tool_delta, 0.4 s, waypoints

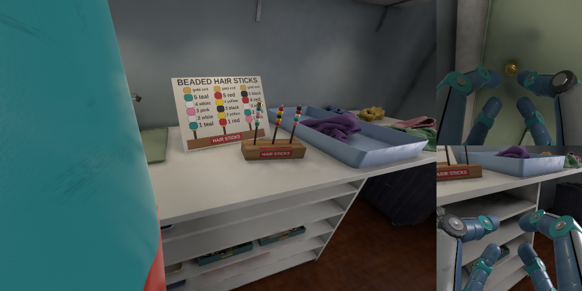R 221 261 14, 44 0 90, 64 70 -31, 30, tips 0 -22 123, 22 0 123, 0 21 123, -22 0 123. L -444 231 658, -3 99 12, 96 6 -29, 26, tips 0 19 123, 19 0 123, 0 -20 123, -20 0 123. Base. Head 58 28. Camera 298, 0 47 88, 100 0 0

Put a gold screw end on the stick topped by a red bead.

R500500500500500500499t500500500i500500500m500500500r500500500 L499502548501499500501t500500499i501500499m500500500r500500500
